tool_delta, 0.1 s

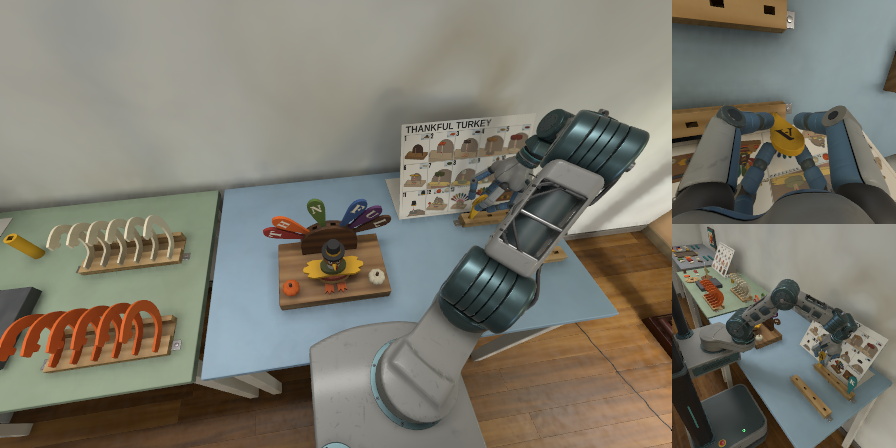R 445 637 545, -31 95 -4, -77 -22 60, 42, tips 0 -31 157, 30 0 157, 0 31 158, -31 0 157. Base. Head -7 54. Camera 742, 0 81 59, 100 0 0

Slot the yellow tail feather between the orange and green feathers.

R500500502500500500499t500501500i500500500m500500500r501500500 B500500500
